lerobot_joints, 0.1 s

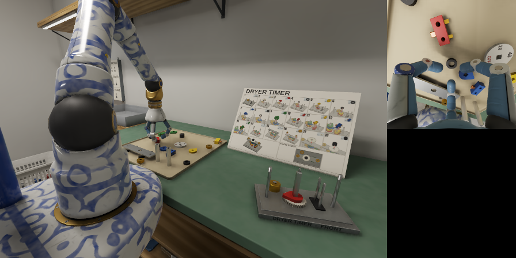R joints -49 32 -25 109 18 44 103, 444 215 40, 0 0 -100, 2 -100 0, 36, tips 0 -26 133, 22 13 132, -23 13 132. Torso joints 522. Base. Camera -95 -360 320, 79 54 -29, 57 -82 0
{"j1.pos": -48.7, "j2.pos": 31.5, "j3.pos": -24.6, "j4.pos": 108.8, "j5.pos": 18.4, "j6.pos": 43.7, "j7.pos": 102.9, "grip.pos": 25, "thumb_x.pos": 0.0, "thumb_y.pos": -26.3, "thumb_z.pos": 132.9, "index_x.pos": 22.2, "index_y.pos": 13.0, "index_z.pos": 132.2, "middle_x.pos": -22.9, "middle_y.pos": 12.6, "middle_z.pos": 132.3, "t1.pos": 521.8, "forward.pos": 0.0, "left.pos": 0.0, "turn_left.pos": 0.0}

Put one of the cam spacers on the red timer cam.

{"j1.pos": -48.1, "j2.pos": 32.3, "j3.pos": -23.9, "j4.pos": 108.7, "j5.pos": 19.5, "j6.pos": 42.7, "j7.pos": 102.4, "grip.pos": 25, "thumb_x.pos": 0.0, "thumb_y.pos": -25.5, "thumb_z.pos": 132.5, "index_x.pos": 22.2, "index_y.pos": 13.1, "index_z.pos": 132.3, "middle_x.pos": -22.4, "middle_y.pos": 12.7, "middle_z.pos": 132.4, "t1.pos": 521.8, "forward.pos": 0.2, "left.pos": 0.0, "turn_left.pos": 0.0}
